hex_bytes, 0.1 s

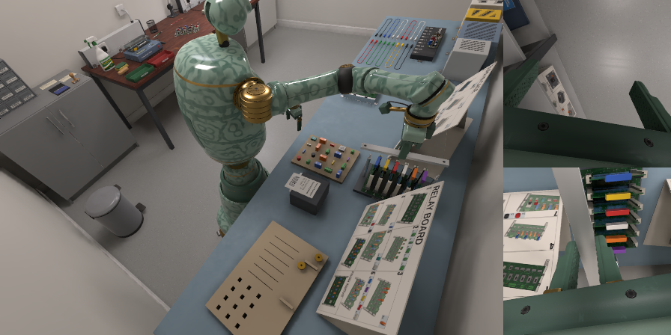R 366 615 511, 0 100 -1, 43 1 90, 21. L 96 991 1122, 0 100 0, -43 0 90, 110. Base. Camera 1697, -12 77 63, 99 15 0

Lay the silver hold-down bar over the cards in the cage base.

7B98C18DA7FF80E885FFF800800800800800800000800800800
